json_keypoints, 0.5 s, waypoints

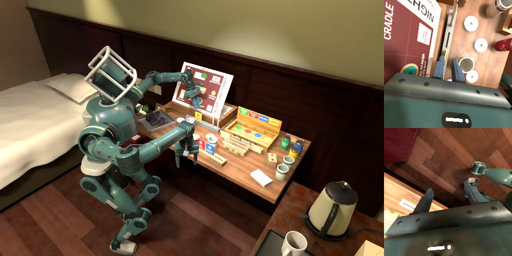R 454 -168 407, 0 0 -100, -94 -35 0, 74. L 450 370 424, 36 -22 -91, -52 -86 0, 18. Base. Camera 588 -1046 1239, -10 81 -57, 99 12 0
{"right": {"points": [453.7, -167.3, 527.1, 497.9, -151.3, 407.1, 409.8, -184.1, 407.1]}, "left": {"points": [406.5, 395.5, 532.9, 440.0, 353.4, 424.0, 459.6, 385.8, 424.1]}, "base": [0.0, 0.0, 0.000]}

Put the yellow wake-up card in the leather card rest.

{"right": {"points": [453.3, -166.8, 526.7, 498.1, -151.9, 406.8, 410.0, -184.7, 406.6]}, "left": {"points": [405.4, 400.9, 533.2, 438.9, 359.3, 424.1, 458.4, 391.8, 424.3]}, "base": [-0.5, 0.0, 0.000]}
